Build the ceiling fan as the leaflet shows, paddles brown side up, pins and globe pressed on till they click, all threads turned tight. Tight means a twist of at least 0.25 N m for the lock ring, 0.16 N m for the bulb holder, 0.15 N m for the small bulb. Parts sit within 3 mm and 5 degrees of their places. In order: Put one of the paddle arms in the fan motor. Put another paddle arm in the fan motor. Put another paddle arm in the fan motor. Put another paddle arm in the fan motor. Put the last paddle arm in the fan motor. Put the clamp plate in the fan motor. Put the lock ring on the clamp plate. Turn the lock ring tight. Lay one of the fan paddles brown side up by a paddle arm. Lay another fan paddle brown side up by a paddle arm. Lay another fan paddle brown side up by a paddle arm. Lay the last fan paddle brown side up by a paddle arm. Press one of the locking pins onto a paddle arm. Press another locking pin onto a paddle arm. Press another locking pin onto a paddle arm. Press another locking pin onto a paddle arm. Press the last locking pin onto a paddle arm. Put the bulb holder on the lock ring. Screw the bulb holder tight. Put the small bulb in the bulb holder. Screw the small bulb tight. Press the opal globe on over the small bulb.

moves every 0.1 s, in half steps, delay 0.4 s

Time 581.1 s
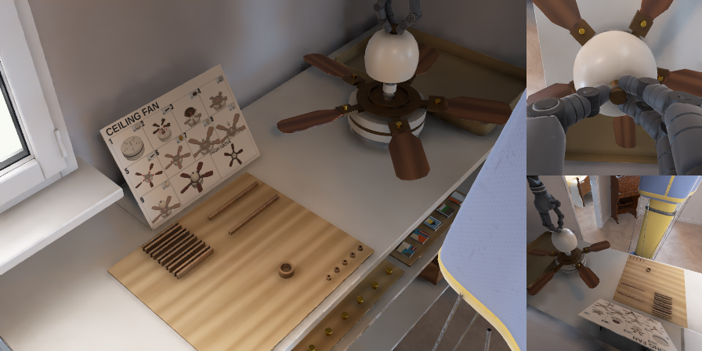C542 R583709635499600500428499569008t500485676i515515677m485516678e677591587

R499530494e494526505
R500510496e492514503
Re494504501
hold
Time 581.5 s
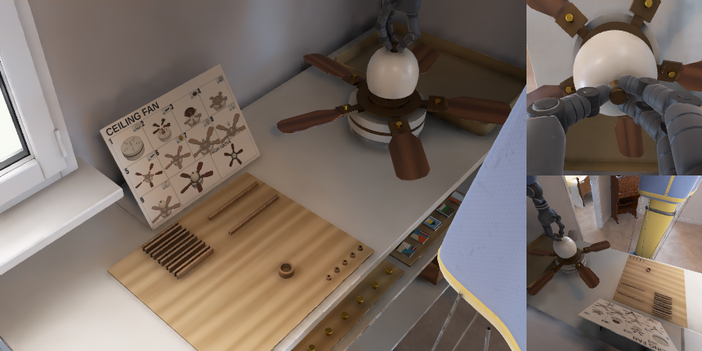C542 R586727639500600500430500572008t500485676i515515677m485516678e675601589

hold
hold
R500500496502500502500
R500504496
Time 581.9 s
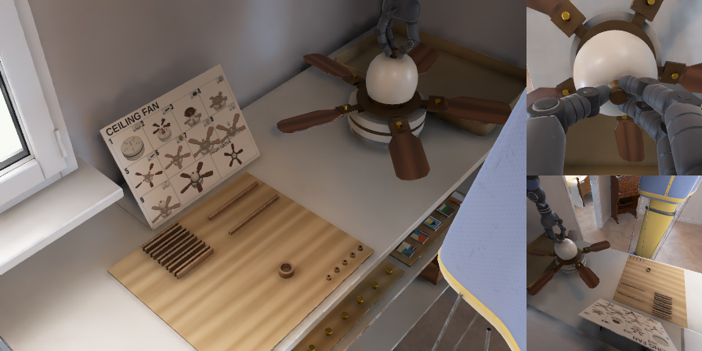C542 R586730639500600501430499571008t500485676i515515677m485516678e675603589

R502504496502500502500
R500504496502500502500
R500508496502500502500
R498510496
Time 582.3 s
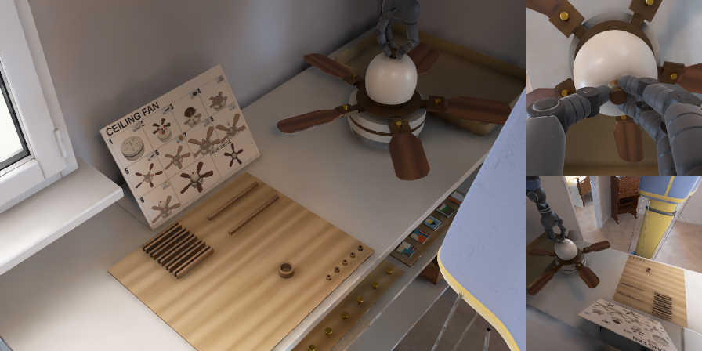C542 R586731639499600502430498571008t500485676i515515677m485516678e675603589

R498508498
R500506498
R500502496
hold
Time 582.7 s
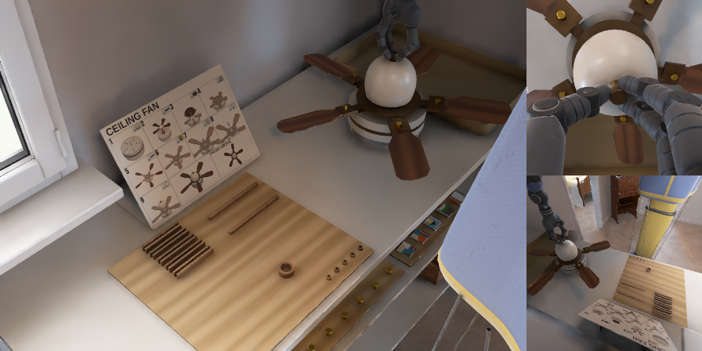C542 R586733639498600503430497571008t500485676i515515677m485516678e677605589

hold
hold
R500502496
R500510496
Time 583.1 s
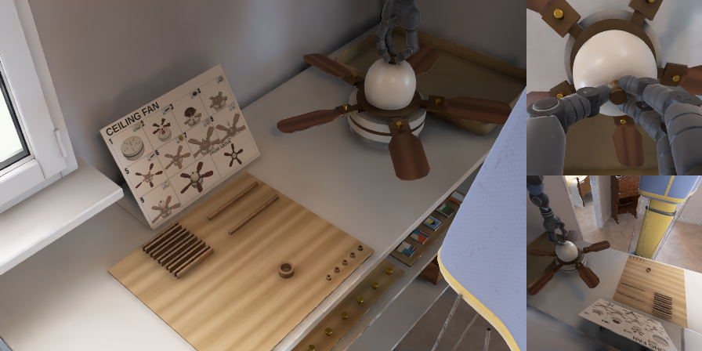C542 R586735639498600503430497571008t500485676i515515677m485516678e676606589

R500512496
R502520496
R502524498
R500528498
R500528498
